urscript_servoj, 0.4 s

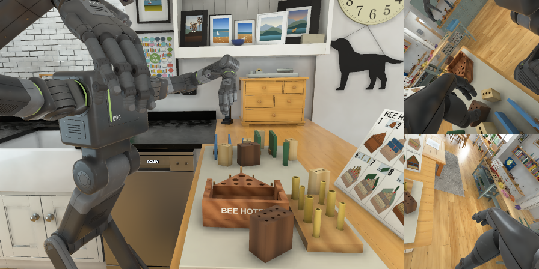R joints 116 71 -79 94 -101 94 -146, 455 -436 366, 0 0 -100, 97 -24 0, 96, tips 15 -12 123, 21 106 124, 4 106 125, -13 107 122, -28 104 102. L joints 77 92 -59 114 126 -80 -57, 318 351 231, 11 1 -99, -17 99 -1, 26, tips 15 -26 124, 24 -67 126, 6 -67 125, -10 -40 66, -22 -39 60. Torso joints 372. Base. Camera 736 -743 404, -43 87 -23, 90 43 -2
servoj([2.0189, 1.2377, -1.3805, 1.6475, -1.7631, 1.6475, -2.5549]) # right
rq_move(0) # right
set_thumb([0.015, -0.012, 0.123]) # right
set_index([0.021, 0.106, 0.124]) # right
set_middle([0.004, 0.106, 0.125]) # right
set_ring([-0.013, 0.107, 0.122]) # right
set_little([-0.028, 0.104, 0.102]) # right
servoj([1.3361, 1.5987, -1.0218, 1.9880, 2.1915, -1.4012, -0.9945]) # left
rq_move(186) # left
set_thumb([0.015, -0.026, 0.124]) # left
set_index([0.024, -0.067, 0.126]) # left
set_middle([0.006, -0.067, 0.125]) # left
set_ring([-0.010, -0.040, 0.066]) # left
set_little([-0.022, -0.039, 0.060]) # left
set_torso([0.372])
set_base([0.000, 0.000, 0.0000])

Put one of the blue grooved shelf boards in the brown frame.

servoj([1.2903, 1.5921, -1.0519, 1.9330, 2.2738, -1.5289, -1.3649]) # left
set_index([0.024, -0.068, 0.126]) # left
set_ring([-0.010, -0.041, 0.066]) # left
